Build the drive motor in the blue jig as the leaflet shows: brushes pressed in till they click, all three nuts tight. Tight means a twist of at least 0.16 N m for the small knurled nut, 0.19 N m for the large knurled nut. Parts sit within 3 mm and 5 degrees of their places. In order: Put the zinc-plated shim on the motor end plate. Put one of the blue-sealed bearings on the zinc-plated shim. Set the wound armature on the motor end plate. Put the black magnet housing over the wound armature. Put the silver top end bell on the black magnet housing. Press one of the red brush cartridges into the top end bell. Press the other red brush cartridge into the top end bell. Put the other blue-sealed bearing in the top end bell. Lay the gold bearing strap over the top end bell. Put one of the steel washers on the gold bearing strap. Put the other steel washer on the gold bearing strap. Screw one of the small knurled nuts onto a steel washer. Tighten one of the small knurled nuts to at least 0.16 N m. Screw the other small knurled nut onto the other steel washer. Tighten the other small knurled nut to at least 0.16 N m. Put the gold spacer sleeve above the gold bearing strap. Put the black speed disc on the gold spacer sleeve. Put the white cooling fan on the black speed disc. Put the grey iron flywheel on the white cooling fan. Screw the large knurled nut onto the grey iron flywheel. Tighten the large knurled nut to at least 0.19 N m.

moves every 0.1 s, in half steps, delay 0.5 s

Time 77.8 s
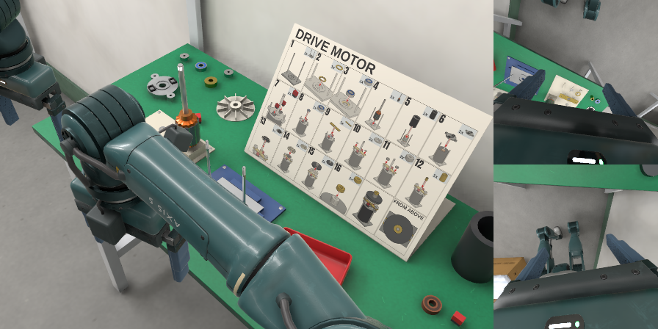C548 R468634335500600501588500453110e520593282 L418637394500600500412500547110e344593404

hold
B504502496
B514507486
B527513473
B540518460
B550522451
B556524445
B557524444
B554523446
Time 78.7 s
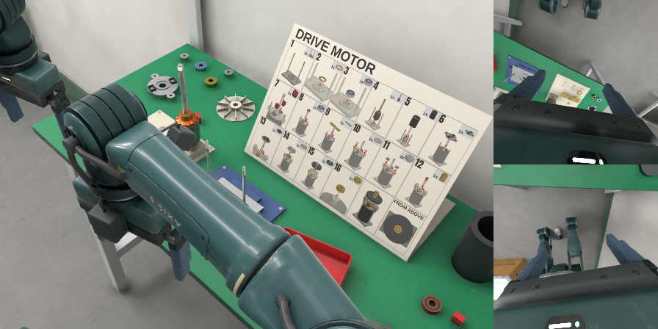C548 R469634338500600501586500449110e519593283 L422637399500600500414500551110e349593412

B547521452
B537517462
B525511475
B511505488
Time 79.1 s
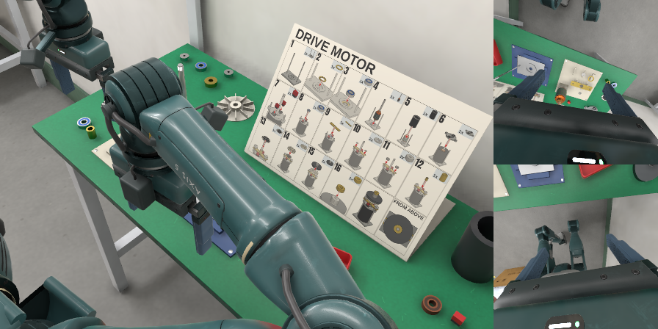C548 R478634350500600501578500437110e519593288 L441637417500600500422500563110e370593441

hold
hold
hold
hold
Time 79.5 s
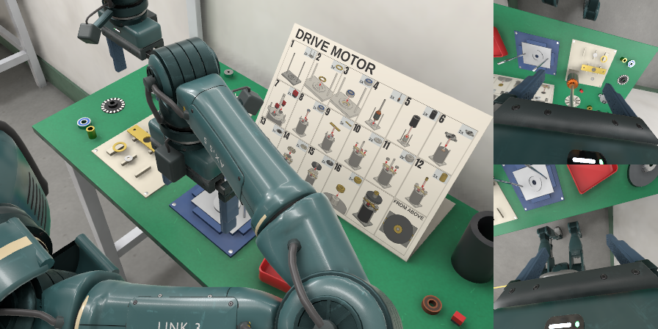C548 R486634358500600501570500428110e519593291 L456637429499600499430500572110e389593460

hold
hold
L491518507500498500500
L479540514500494500460
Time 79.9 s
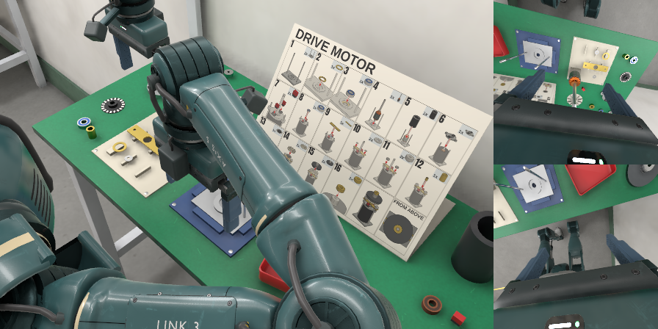C548 R485634357500600501570500428110e519593291 L457637428500600500431500572110e389593460

L466564524500490500460
L459578530500486500460
L453588533500484500460
L453590533500486500460
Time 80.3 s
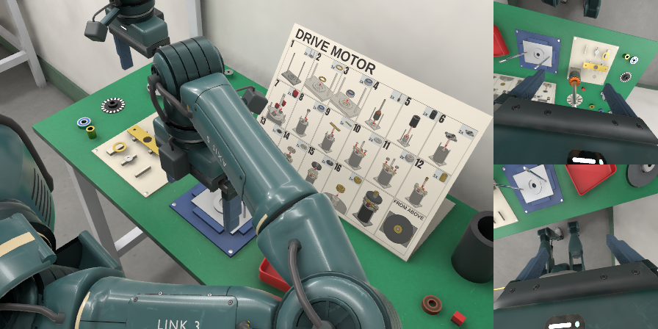C548 R486634357500600501570500428110e519593291 L456638429500600500430500572110e389593461

L453590533500486500461e443538514
L455588533500486500500
L455588533500486500500
L455588533500486500500
